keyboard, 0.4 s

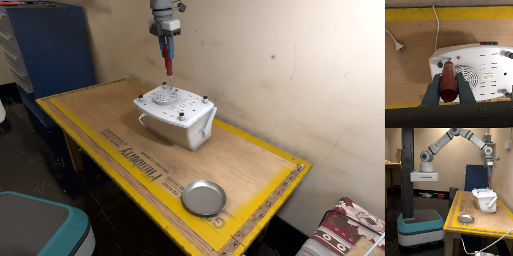R -83 213 865, 10 99 10, 76 -1 -64, 25. Base. Camera 528, 2 52 85, 100 -4 0

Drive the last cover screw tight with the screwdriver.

> r6 k1 q7 l1 x25
